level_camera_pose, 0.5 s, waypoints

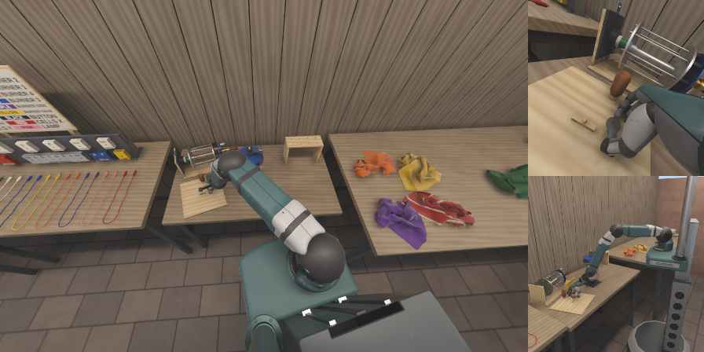R -335 919 562, -29 95 -10, -34 0 94, 13, tips 18 24 107, 18 61 109, 6 44 67. Camera 925, 0 82 58, 100 0 0
R416730390471595490466500594013t500500500i500500500m500500500

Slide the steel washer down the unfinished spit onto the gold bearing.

R425712392470595491470500595012t499500499i500497498
